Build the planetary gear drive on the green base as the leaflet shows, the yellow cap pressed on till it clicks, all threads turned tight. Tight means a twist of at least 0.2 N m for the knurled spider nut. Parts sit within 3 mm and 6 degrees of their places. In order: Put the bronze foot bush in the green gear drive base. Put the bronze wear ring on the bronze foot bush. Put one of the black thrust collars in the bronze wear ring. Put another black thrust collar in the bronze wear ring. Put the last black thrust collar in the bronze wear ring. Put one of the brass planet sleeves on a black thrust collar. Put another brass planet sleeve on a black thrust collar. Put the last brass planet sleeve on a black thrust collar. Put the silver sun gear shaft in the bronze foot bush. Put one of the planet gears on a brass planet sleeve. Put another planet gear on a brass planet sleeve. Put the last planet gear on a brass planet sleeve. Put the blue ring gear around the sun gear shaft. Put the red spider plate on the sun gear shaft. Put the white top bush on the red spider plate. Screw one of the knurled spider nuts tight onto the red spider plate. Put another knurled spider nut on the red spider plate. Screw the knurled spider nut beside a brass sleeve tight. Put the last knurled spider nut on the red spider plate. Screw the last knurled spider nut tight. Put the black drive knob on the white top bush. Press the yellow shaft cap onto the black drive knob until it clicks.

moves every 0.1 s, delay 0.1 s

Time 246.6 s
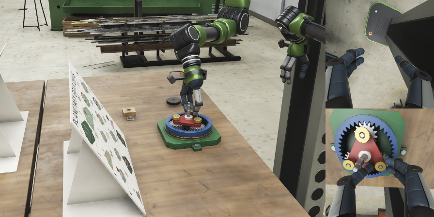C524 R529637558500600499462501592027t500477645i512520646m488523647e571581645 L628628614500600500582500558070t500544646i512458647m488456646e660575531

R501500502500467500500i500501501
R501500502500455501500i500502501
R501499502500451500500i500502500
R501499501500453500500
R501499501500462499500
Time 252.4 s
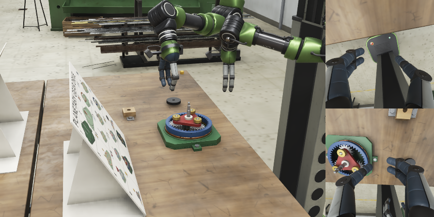C524 R506623581500600499463501593031t500475645i512524647m488524646e564581652 L559635614501600500496500600070t500544646i512458647m488456646e641589571

R452509552 L434506503499471501500
R453509552 L433506503499472501500
R454508550 L433506503500472502500
R462507542 L434506503500473502500
R472506532 L439506503500474502500
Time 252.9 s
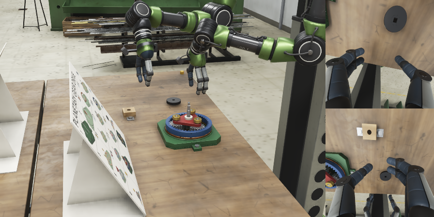C524 R485627602501600499463501593031t500475645i512524647m488524646e555579657 L530638613501600500455501589070t500544646i512458647m488456646e621588576

R484502518 L450504503500478501500
R494500508 L463503502500483501500
R500499502 L479501502
hold
hold
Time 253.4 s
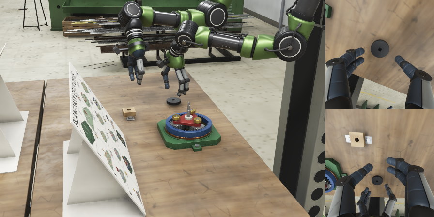C524 R480628606500600500463500593031t500475645i512524647m488524646e553578658 L514640613501600500436501577070t500544646i512458647m488456646e609586579

hold
hold
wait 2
R501499499
R502499498
hold
